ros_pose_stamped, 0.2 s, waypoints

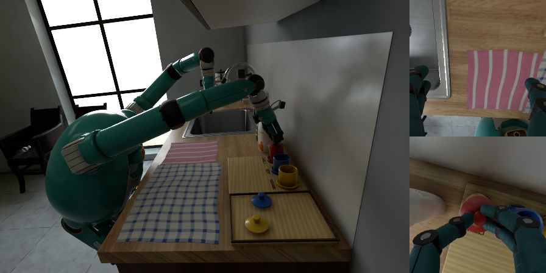R 739 -41 104, 33 11 -94, 32 -95 0, 8, tips 0 -13 145, 12 12 146, -12 14 147. L 489 201 194, 0 0 -100, 0 -100 0, 126, tips 0 75 145, 12 -74 147, -12 -74 147. Base. Camera 563 -848 456, -11 92 -37, 99 7 -11
right_pose: {position: {x: 0.7388, y: -0.0410, z: 0.1037}, orientation: {x: -0.972, y: -0.157, z: -0.175, w: 0.028}}
right_gripper: {position: 0.0084}
right_thumb: {thumb_x: 0.0000, thumb_y: -0.0129, thumb_z: 0.1446}
right_index: {index_x: 0.0115, index_y: 0.0118, index_z: 0.1461}
right_middle: {middle_x: -0.0115, middle_y: 0.0136, middle_z: 0.1465}
left_pose: {position: {x: 0.4887, y: 0.2010, z: 0.1937}, orientation: {x: -1.000, y: 0.000, z: 0.000, w: 0.000}}
left_gripper: {position: 0.1261}
left_thumb: {thumb_x: 0.0000, thumb_y: 0.0751, thumb_z: 0.1454}
left_index: {index_x: 0.0115, index_y: -0.0740, index_z: 0.1466}
left_middle: {middle_x: -0.0115, middle_y: -0.0740, middle_z: 0.1466}
base: {forward: 0.0000, left: 0.0000, turn_left: 0.000}

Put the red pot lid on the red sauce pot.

right_pose: {position: {x: 0.7388, y: -0.0412, z: 0.0982}, orientation: {x: -0.971, y: -0.157, z: -0.175, w: 0.028}}
right_gripper: {position: 0.0000}
right_thumb: {thumb_x: 0.0000, thumb_y: -0.0028, thumb_z: 0.1405}
right_index: {index_x: 0.0115, index_y: 0.0050, index_z: 0.1437}
right_middle: {middle_x: -0.0115, middle_y: 0.0026, middle_z: 0.1425}
left_pose: {position: {x: 0.4887, y: 0.2008, z: 0.1937}, orientation: {x: -1.000, y: 0.000, z: 0.000, w: 0.000}}
base: {forward: 0.0000, left: -0.0001, turn_left: 0.000}
